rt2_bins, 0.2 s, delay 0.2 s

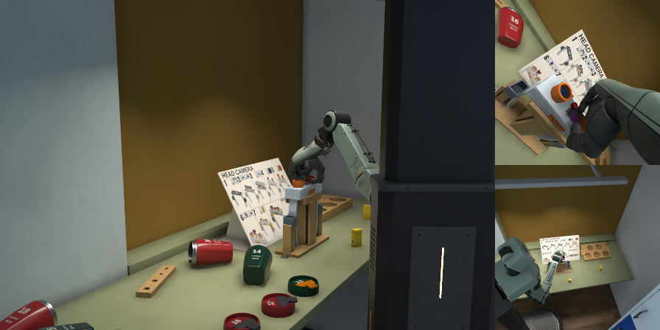R 512 224 1002, 33 -16 -93, 45 90 0, 13, tips 23 34 129, 23 79 130, 8 52 89, -13 48 80. Base. Camera -1144 350 1327, 99 5 -16, 5 -100 -1

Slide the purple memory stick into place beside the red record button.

0 128 128 128 128 128 128 232 128 130 128 128 126 128 128 128 128 128 128 128 128 128 128
